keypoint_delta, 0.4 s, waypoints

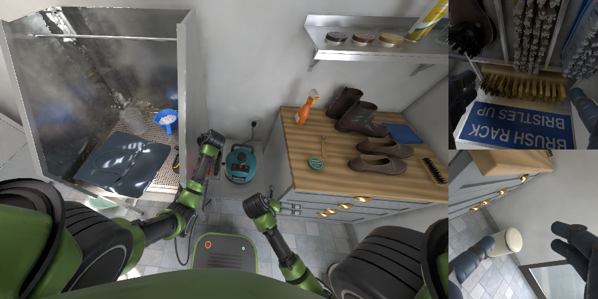R 303 702 173, 94 34 0, 31 -86 -40, 66, tips 0 -42 145, 12 41 146, -12 40 146. L -76 711 539, 16 84 51, -98 10 15, 110, tips 0 64 146, 12 -63 147, -12 -63 146. Base. Head 5 55. Camera 1603, 0 82 57, 100 0 0

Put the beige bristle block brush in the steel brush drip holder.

R499500500499503502502495498t500501500i500500500m500501500 L508453467497494512506493509t500501500i500499500m500500500 B500500500 E500500
